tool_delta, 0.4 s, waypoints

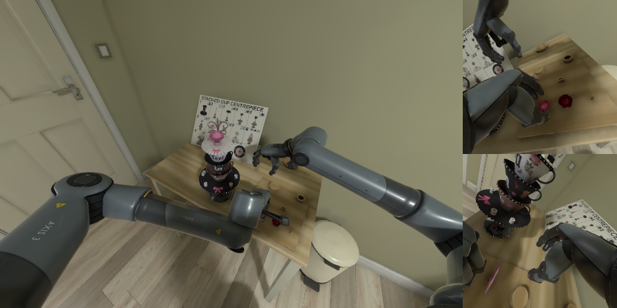R 133 435 457, -10 99 9, -74 -13 66, 54, tips 16 11 124, 27 82 125, 6 82 124, -13 40 67. L 117 512 306, 18 98 0, -29 5 -96, 37, tips 16 -20 123, 26 -73 124, 6 -74 125, -13 -40 67. Base. Head -6 39. Camera 1302, 0 62 78, 100 0 0

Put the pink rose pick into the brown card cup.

R500500500500500500501t500500500i500500500m500500500r500500500 L500501510500500500500t500500500i500500500r500500500
